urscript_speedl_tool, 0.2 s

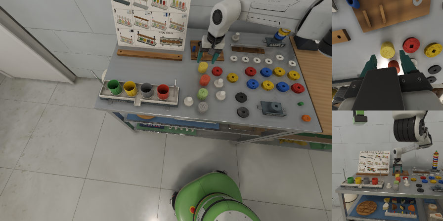R 211 506 484, 0 100 0, 99 0 -11, 66. Base. Head -24 69. Camera 584, 0 93 36, 100 0 0

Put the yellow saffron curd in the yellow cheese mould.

speedl(in_tool([-0.001, 0.000, 0.074, 0.00, 0.00, 0.00]), a=5)
rq_move(76)
set_base([0.000, 0.000, 0.00])
set_head([0.00, 0.00])
